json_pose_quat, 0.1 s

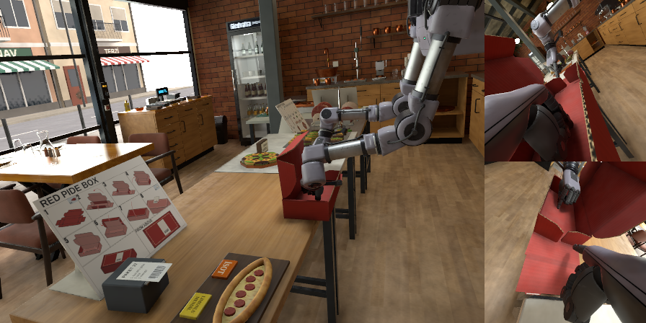R 440 -257 838, -7 -16 -98, 46 87 -17, 35, tips 21 44 80, 30 145 95, 5 43 74, -11 40 66, -27 37 60. L 437 67 814, 6 -30 -95, -19 93 -31, 0, tips 22 -44 80, 21 -50 125, 5 -44 75, -11 -40 66, -27 -37 59. Base. Camera 255 1302 1339, 34 -90 -27, -94 -32 -11
{"right": {"position": [0.440, -0.257, 0.838], "rotation": [0.017, -0.237, -0.968, 0.085], "gripper": 0.035, "thumb": [0.021, 0.044, 0.080], "index": [0.030, 0.145, 0.095], "middle": [0.005, 0.043, 0.074], "ring": [-0.011, 0.040, 0.066], "little": [-0.027, 0.037, 0.060]}, "left": {"position": [0.437, 0.067, 0.814], "rotation": [0.016, -0.100, 0.983, -0.155], "gripper": 0.000, "thumb": [0.022, -0.044, 0.080], "index": [0.021, -0.050, 0.125], "middle": [0.005, -0.044, 0.075], "ring": [-0.011, -0.040, 0.066], "little": [-0.027, -0.037, 0.059]}, "base": [0.000, 0.000, 0.000]}

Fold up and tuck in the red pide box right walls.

{"right": {"position": [0.411, -0.301, 0.843], "rotation": [0.011, -0.267, -0.962, 0.048], "index": [0.030, 0.147, 0.093], "middle": [0.005, 0.044, 0.074], "little": [-0.027, 0.037, 0.059]}, "left": {"position": [0.430, 0.065, 0.799], "rotation": [0.016, -0.102, 0.984, -0.147], "thumb": [0.021, -0.044, 0.080], "index": [0.022, -0.058, 0.128], "middle": [0.005, -0.044, 0.074]}}
